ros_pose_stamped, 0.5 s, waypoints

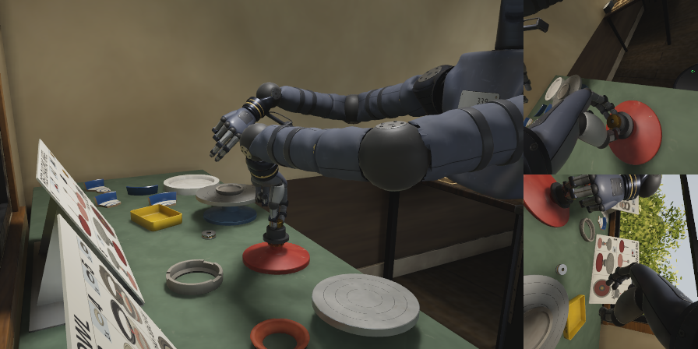R 620 -337 209, 65 -13 -75, 28 96 7, 44, tips 15 17 124, 24 76 125, 6 76 125, -10 41 65, -22 39 59. L 500 -105 97, 0 1 -100, 36 93 1, 22, tips 14 -28 124, 24 -65 125, 6 -64 125, -10 -40 63, -21 -39 57. Base. Camera 644 800 434, -12 -96 -24, -99 12 0
right_pose: {position: {x: 0.6199, y: -0.3366, z: 0.2086}, orientation: {x: 0.143, y: 0.923, z: -0.017, w: 0.356}}
right_gripper: {position: 0.0436}
right_thumb: {thumb_x: 0.0148, thumb_y: 0.0174, thumb_z: 0.1242}
right_index: {index_x: 0.0243, index_y: 0.0759, index_z: 0.1249}
right_middle: {middle_x: 0.0064, middle_y: 0.0759, middle_z: 0.1254}
right_ring: {ring_x: -0.0100, ring_y: 0.0406, ring_z: 0.0654}
right_little: {little_x: -0.0217, little_y: 0.0394, little_z: 0.0594}
left_pose: {position: {x: 0.4998, y: -0.1052, z: 0.0969}, orientation: {x: 0.181, y: 0.983, z: 0.007, w: 0.001}}
left_gripper: {position: 0.0218}
left_thumb: {thumb_x: 0.0138, thumb_y: -0.0276, thumb_z: 0.1237}
left_index: {index_x: 0.0241, index_y: -0.0646, index_z: 0.1252}
left_middle: {middle_x: 0.0058, middle_y: -0.0644, middle_z: 0.1250}
left_ring: {ring_x: -0.0098, ring_y: -0.0403, ring_z: 0.0633}
left_little: {little_x: -0.0209, little_y: -0.0390, little_z: 0.0569}
base: {forward: 0.0000, left: 0.0000, turn_left: 0.000}

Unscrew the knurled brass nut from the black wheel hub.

right_pose: {position: {x: 0.6198, y: -0.3371, z: 0.2087}, orientation: {x: 0.143, y: 0.923, z: -0.017, w: 0.356}}
right_gripper: {position: 0.0435}
right_thumb: {thumb_x: 0.0148, thumb_y: 0.0178, thumb_z: 0.1237}
right_index: {index_x: 0.0243, index_y: 0.0766, index_z: 0.1249}
right_middle: {middle_x: 0.0064, middle_y: 0.0758, middle_z: 0.1254}
right_ring: {ring_x: -0.0100, ring_y: 0.0406, ring_z: 0.0652}
right_little: {little_x: -0.0214, little_y: 0.0394, little_z: 0.0587}
left_pose: {position: {x: 0.4990, y: -0.1059, z: 0.0980}, orientation: {x: -0.189, y: 0.982, z: 0.001, w: 0.001}}
left_gripper: {position: 0.0068}
left_thumb: {thumb_x: 0.0171, thumb_y: -0.0418, thumb_z: 0.1204}
left_index: {index_x: 0.0228, index_y: -0.0560, index_z: 0.1226}
left_middle: {middle_x: 0.0056, middle_y: -0.0566, middle_z: 0.1216}
left_ring: {ring_x: -0.0098, ring_y: -0.0403, ring_z: 0.0587}
left_little: {little_x: -0.0206, little_y: -0.0399, little_z: 0.0527}
base: {forward: -0.0001, left: 0.0000, turn_left: 0.000}
